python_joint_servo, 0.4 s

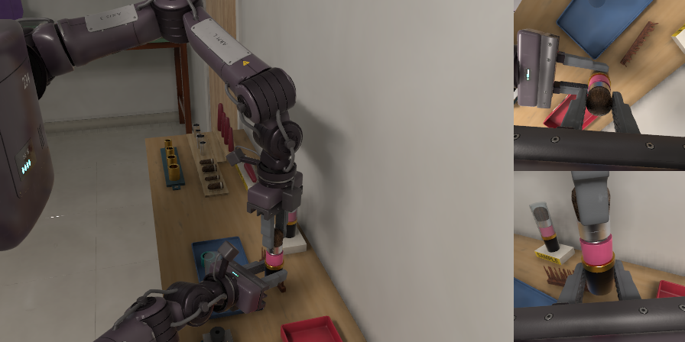R joints 8 27 -56 100 13 -12 -156, 514 43 105, 78 58 -24, 60 -80 0, 34. L joints 105 13 -115 85 -70 17 117, 516 46 186, 0 0 -100, 70 72 0, 31. Torso joints 836. Base. Camera 385 -673 718, 12 87 -47, 99 -13 0
right.servo_j([0.146, 0.479, -0.970, 1.744, 0.232, -0.205, -2.719])
right.gripper.move(0.034)
left.servo_j([1.838, 0.234, -2.010, 1.475, -1.218, 0.292, 2.035])
left.gripper.move(0.031)
torso.move(0.836)
base.move(0.000, 0.000, 0.000)

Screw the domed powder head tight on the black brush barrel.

right.servo_j([0.263, 0.578, -0.962, 1.699, -0.038, -0.042, -2.600])
right.gripper.move(0.025)
left.servo_j([1.943, 0.179, -2.162, 1.511, -1.074, 0.389, 1.225])
left.gripper.move(0.025)
